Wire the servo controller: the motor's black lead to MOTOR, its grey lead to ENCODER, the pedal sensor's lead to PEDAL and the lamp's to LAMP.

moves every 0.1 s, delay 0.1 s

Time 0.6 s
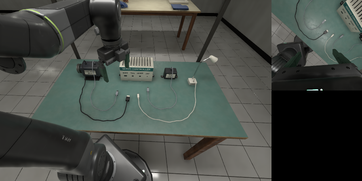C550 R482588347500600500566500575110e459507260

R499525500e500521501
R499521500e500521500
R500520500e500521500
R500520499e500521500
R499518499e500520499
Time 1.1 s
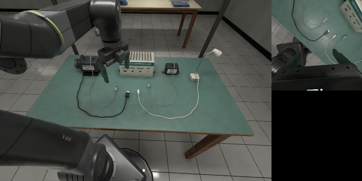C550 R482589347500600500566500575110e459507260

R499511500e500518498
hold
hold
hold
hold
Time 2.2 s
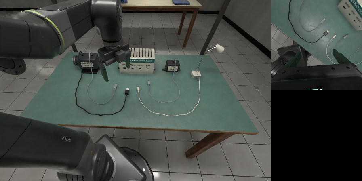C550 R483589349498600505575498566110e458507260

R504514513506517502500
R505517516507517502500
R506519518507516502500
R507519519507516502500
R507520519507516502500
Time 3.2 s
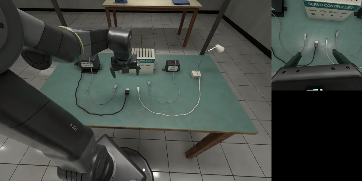C550 R490609368500595530600498506110e461507276

R504512511505511501500
R504510509504508501500
R503508507503506501500
R502505504502504500500
R501503503501502500500
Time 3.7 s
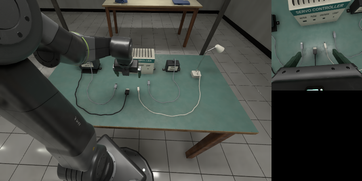C550 R493615373504593537599500488110e461508281

hold
R500500500
hold
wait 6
R498499499
hold
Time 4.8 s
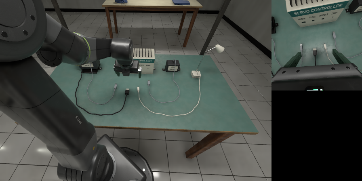C550 R493615374505593537599500487110e462508282

hold
hold
R499506499500500500460
R497514498500500500460
R495524497500500500460
R493534496
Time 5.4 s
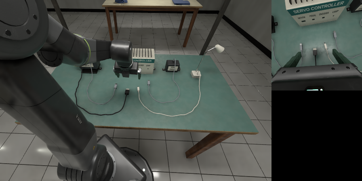C550 R492620373505593537599500487110e462509285

R492539496
R492538496500500500460
R494531497500501500474
R495523497
R497513497
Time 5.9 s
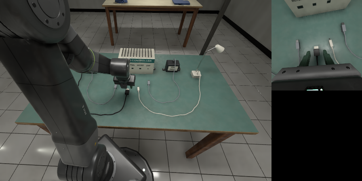C550 R488639372505593537599500486044e463512299

R498505499
R499502499
hold
hold
hold
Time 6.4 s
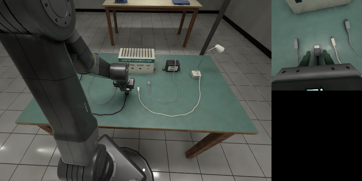C550 R488642371505593537599500486044e463512301

hold
R500505499
R500512499
R500516499
R500515499500500500460
R500509500500500500460
R499504499500500500460
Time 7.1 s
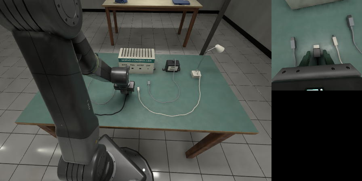C550 R488649371505593537599500486044e464515308

R499500499
R500499499501500500466
hold
hold
hold
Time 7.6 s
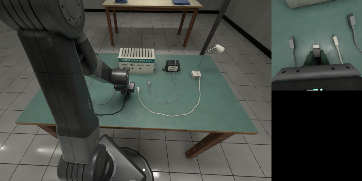C550 R488649371505593537599500486025e464515308

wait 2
R499494501
R498488504
R497481510500499500500
R496477518500498500500
R493480530500497500500
R490487541500497500500
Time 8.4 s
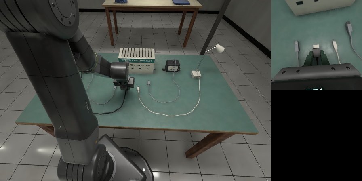C550 R487640378504593537599500489025e463513304

R489493546500497500500
R490496545500497500500
R492498540500497500500
R495498534501497500500
R497498526
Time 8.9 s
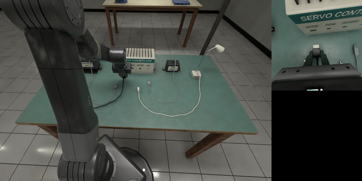C550 R482638402502593537600500494025e462519317

R499499519
R500499511
R500499504
R500499500
hold
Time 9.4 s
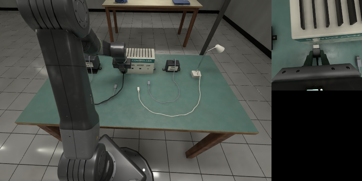C550 R482638409502593538600500495025e462521321

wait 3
R500499500
R501499503500499500500
R501499504
R500499504
R500499504
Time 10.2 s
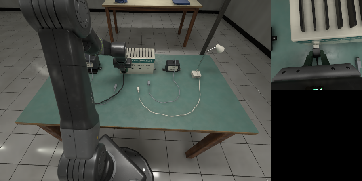C550 R482638411501593537600500496025e462522322

R500499504
R500499505
R500499506
R500499506
R500499507
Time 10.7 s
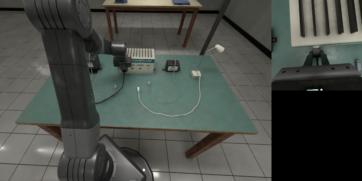C550 R482638413501593537600500496025e462523324

R500499508
R500499508
R500499507
hold
R500499508502500499500
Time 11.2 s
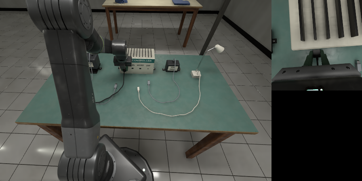C550 R482638415501593536600500496025e462524326

hold
hold
R500500502
R499500498
R499499497
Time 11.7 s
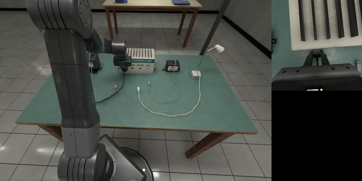C550 R482638414502593537600500496025e462523325

hold
hold
R500499498500500500514
R500499498500500500513
hold
hold
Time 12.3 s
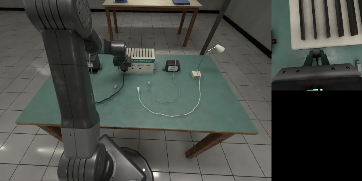C550 R482638414502593537600500495039e462523324

hold
hold
R499497498
R499492496
R498485491
R495479483
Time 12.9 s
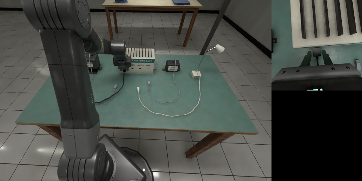C550 R482635412502593537600500495038e461521321

R490481473500500500496
R483488464500501500500
R479498459500502500500
R478507459500502500500
R481514464499502500500
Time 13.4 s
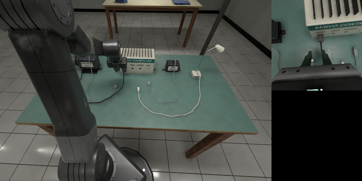C550 R474630395503593538600500493034e458514304

R486520473499502501500
R490522482
R494520489500501500500
R496514493
R498507496
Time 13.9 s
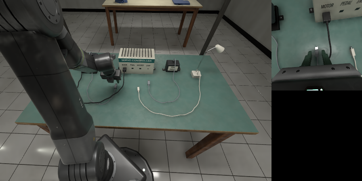C550 R468640384504593537600500491034e455514306

hold
R500500499
hold
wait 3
R500506499
R500512499
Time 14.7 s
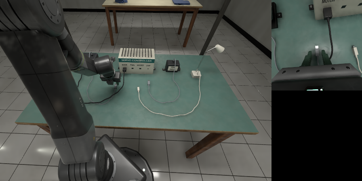C550 R468643384504593537600500491034e455515308

R500516500
R500516499501500500466
R500510499
R500503499
hold
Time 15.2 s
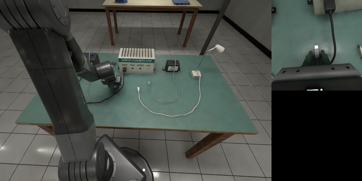C550 R468649384504593538600500491015e455517313

hold
hold
R501494500
R503486501
R507476502
R514469505
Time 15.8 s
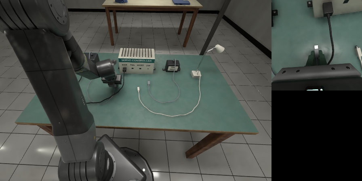C550 R471642385503593538600500491015e456515308

R527472510499499500500
R539480515
R545489517500499500500
R547495516500498499500
R548498517
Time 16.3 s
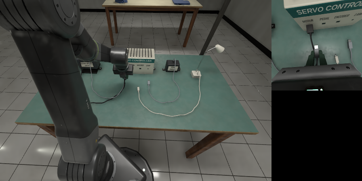C550 R491634392502593537600500493015e465515309

R547499518501499499500
R539501521501499500500
R529504523500499500500
R517506522
R507506518
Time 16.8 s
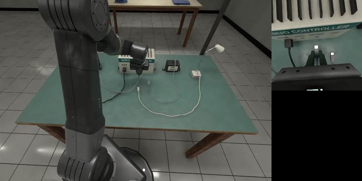C550 R509636404501593537600501495015e474522320

R502504511
R500502505
R499500502
hold
hold
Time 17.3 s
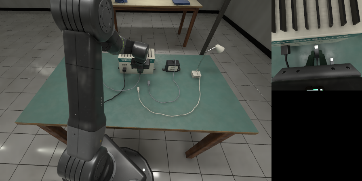C550 R510637408502593537600500495015e475524323

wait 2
R500499500
R500499502
R500499504
R500499504
R500500504
R499499504
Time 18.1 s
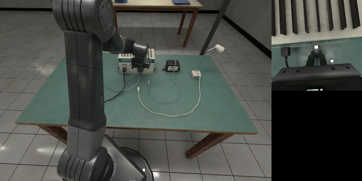C550 R510637410502593537600500495015e475525324

R500499505
R500500506
R500499506
R500499505
R501500507
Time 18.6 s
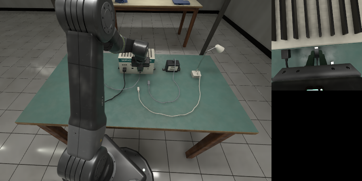C550 R510637412501593536600500495015e475526326

R501500508
R501500509502500499500
R500500508
R500500509
hold
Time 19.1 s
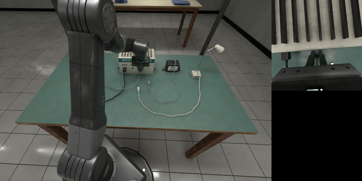C550 R510637414501593536600500496015e475526328

hold
R500500503
R500500498
R500500497
hold
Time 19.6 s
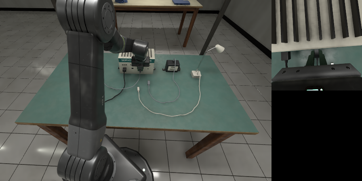C550 R510637413502593538600500496015e475526326

hold
R500499498500500500515
R500499497499500500513
hold
hold
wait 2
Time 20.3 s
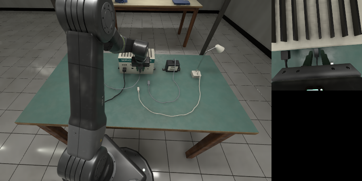C550 R510637412502593537600500496028e475525326

R499497499
R499491497
R502484490
R507478481
R515482473501500500506
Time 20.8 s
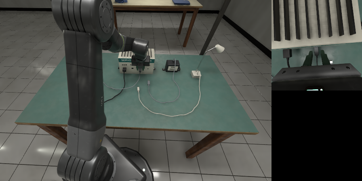C550 R511632409502593537600500496028e474522320

R524495466
R527510467
R522521473
R515524482499499500500
R508522489
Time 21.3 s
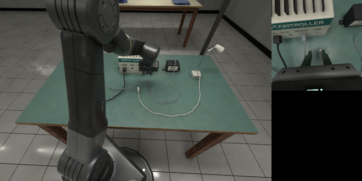C550 R523635394501593538600500496034e481521316

R503516494
R501509496
hold
hold
hold
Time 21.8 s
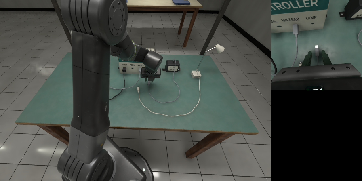C550 R525642392501593537600500497034e482522318

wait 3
R500506500501501500500
R500513500
R499516500500501500500
R499515500500501500466
R499510500
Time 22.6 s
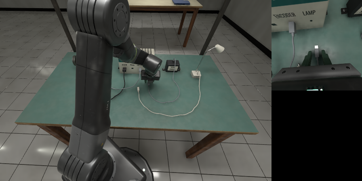C550 R525648392502593538600500495034e484525321

R500504499
hold
hold
hold
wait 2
R498493500
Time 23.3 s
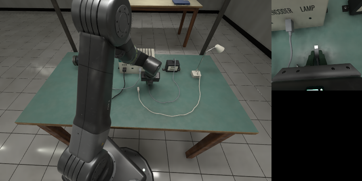C550 R525649392502593538600500495015e484525322

R497486501
R493477502
R487470504
R475470507
R464476510
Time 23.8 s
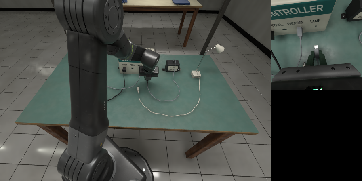C550 R518637394502593538600500495015e478520315

R456486512
R454495513
R461502517500499500500
R472506521
R485508521
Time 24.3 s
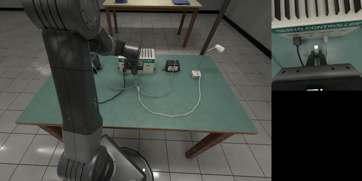C550 R498635403502593537600500496015e468520317

R494508517
R498505510
R499501504
R500500501
hold
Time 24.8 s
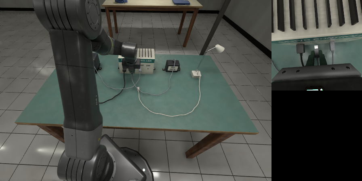C550 R496638409502593538600500496015e468522322

R500499499
hold
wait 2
R500499500
R500499502
R500499504
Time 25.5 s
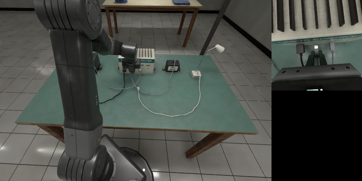C550 R496637409502593538600500496015e468522322

R500499504
R500499504
R500499504
R500499504
R500499505
